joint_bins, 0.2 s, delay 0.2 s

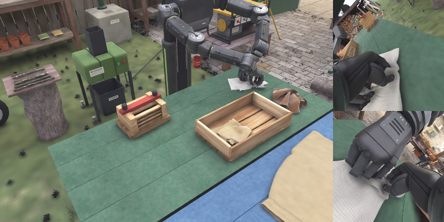R joints 74 9 -89 42 115 -59 -67, 613 -1 13, 0 0 -100, 5 100 0, 6, tips 13 34 102, 18 52 105, 4 53 104, -11 49 103, -23 50 91. L joints 80 23 -102 74 117 -47 -57, 531 5 13, 0 0 -100, 5 100 0, 9, tips 13 -31 103, 18 -51 104, 3 -53 104, -11 -50 102, -24 -51 92. Torso joints 680. Base. Camera 1434 -1149 858, -67 44 -60, 59 81 -6

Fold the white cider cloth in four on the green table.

131 130 128 133 127 127 132 34 128 128 128 128 128 128 128 128 128 128 128 128 128 127 128 131 130 128 133 127 127 132 42 128 128 128 128 128 128 128 128 128 128 129 128 128 128 128 128 128 128 128
